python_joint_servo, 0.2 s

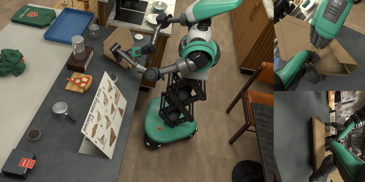R joints 63 27 -91 113 13 -100 45, 433 -72 917, 19 -62 -76, 92 39 -8, 96, tips 15 -12 123, 21 106 124, 4 106 125, -13 107 122, -28 104 102. L joints 54 10 -44 62 64 -83 -60, 534 20 903, 2 13 -99, 4 99 13, 55, tips 17 -20 125, 21 -90 125, 4 -90 125, -12 -90 122, -28 -92 108. Torso joints 329. Base. Camera 299 1255 2096, 3 -64 -77, -98 -17 10
right.servo_j([1.106, 0.476, -1.591, 1.964, 0.234, -1.747, 0.789])
right.gripper.move(0.096)
right.move_thumb(0.015, -0.012, 0.123)
right.move_index(0.021, 0.106, 0.124)
right.move_middle(0.004, 0.106, 0.125)
right.move_ring(-0.013, 0.107, 0.122)
right.move_little(-0.028, 0.104, 0.102)
left.servo_j([0.937, 0.179, -0.762, 1.090, 1.111, -1.451, -1.052])
left.gripper.move(0.055)
left.move_thumb(0.017, -0.020, 0.125)
left.move_index(0.021, -0.090, 0.125)
left.move_middle(0.004, -0.090, 0.125)
left.move_ring(-0.012, -0.090, 0.122)
left.move_little(-0.028, -0.092, 0.108)
torso.move(0.329)
base.move(0.000, 0.000, 0.000)

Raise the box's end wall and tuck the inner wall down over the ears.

right.servo_j([1.143, 0.516, -1.633, 2.000, 0.241, -1.679, 0.657])
right.move_ring(-0.012, 0.108, 0.122)
right.move_little(-0.028, 0.104, 0.103)
left.servo_j([0.941, 0.166, -0.780, 1.062, 1.090, -1.442, -1.048])
left.gripper.move(0.053)
left.move_thumb(0.018, -0.025, 0.125)
left.move_index(0.021, -0.092, 0.125)
left.move_middle(0.003, -0.093, 0.126)
left.move_ring(-0.012, -0.091, 0.122)
left.move_little(-0.028, -0.091, 0.108)
